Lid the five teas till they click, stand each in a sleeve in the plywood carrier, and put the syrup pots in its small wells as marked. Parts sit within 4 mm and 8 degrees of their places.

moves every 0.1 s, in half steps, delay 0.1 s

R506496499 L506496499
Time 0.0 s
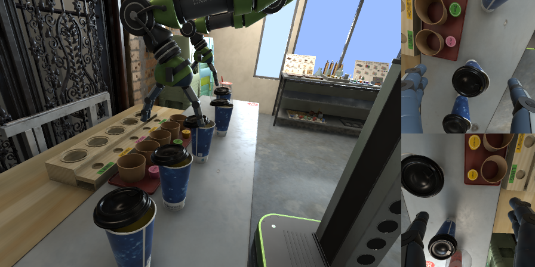C526 R504549500500600500401500514126t500425646i512574647m488574647e567463486 L486549375500600500599500486126t500575645i512426647m488426647e548460370

R501492506500496502500 L501492494500504502500
R494488517503492504500 L492488483503508504500
R489482534505482505500 L483484462503518508500
R487478550505472507500 L477482439501528510500
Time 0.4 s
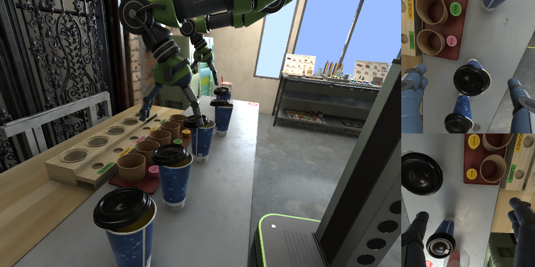C526 R504549502499600501401499511126t500425646i512574647m488574647e567463486 L484549374499600501599501483126t500575645i512426647m488426647e548460369

R490482562507460507500 L477484420498538512500
R497488565509454507500 L481488410493546511500
R507496564511450505500 L491494406489550510500
R518500558510450503500 L503500409487550506500
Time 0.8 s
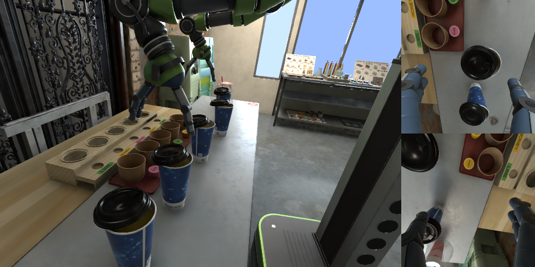C526 R501547510495600503400496494126t500425646i512574647m488574647e567463488 L480547364494600501594506467126t500575645i512426647m488426647e550463365

R531502550508450501500 L520504414488550502500
R546504542508450501500 L537504420490550497500
R559504534506450499500 L555502430493552495500
R572502526506448497500 L572500437497552492500
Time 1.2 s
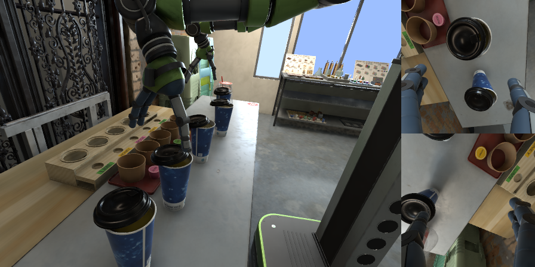C526 R505547519493600506407495463126t500425646i512574647m488574647e574470488 L482548348492600497579505439126t500575645i512426647m488426647e557471362

R585500516504448497500 L585498444501550492500
R594498509503448495500 L594496449503550490500
R602496504503450495500 L600494452503550490500
R605492499501450494500 L603494453505552489500
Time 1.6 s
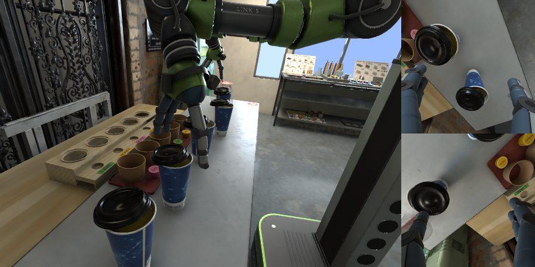C526 R518547522493600505421498438126t500425646i512574647m488574647e590484485 L495547339496600500559502419126t500575645i512426647m488426647e571483359

R607492499501450494500 L602494451503552492500
R607492497501448494500 L600494448503552492500
R607494499501448494500 L595494444501552494500
R605496499501448494500 L591492441499552496500
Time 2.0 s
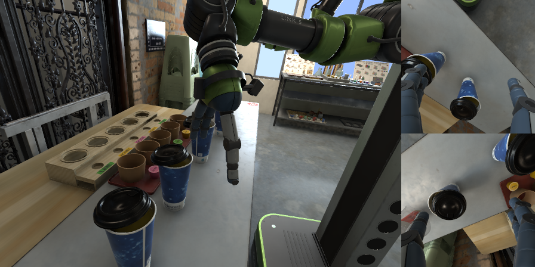C526 R533546522494600504439500421126t500425646i512574647m488574647e608493481 L509547332501600502537502407126t500575645i512426647m488426647e589492358

R603496500499450494500 L588494437498552498500
R601496500499450496500 L584494434496552501500
R599496500499450496500 L581494432496552501500
R599496500499448496500 L579494430496552501500
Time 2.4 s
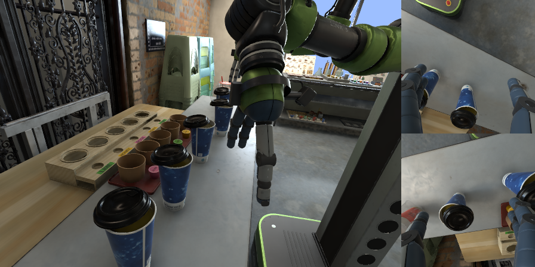C526 R551546522496600502467501406126t500425646i512574647m488574647e626498476 L525546321503600501505501400126t500575645i512426647m488426647e604497358

R599494502499448496500 L579494430498552502500
R599494502499448496500 L579494430498552502500
R597492503499450496500 L579492430499550504500
R595492501499452496500 L577492433501548504500
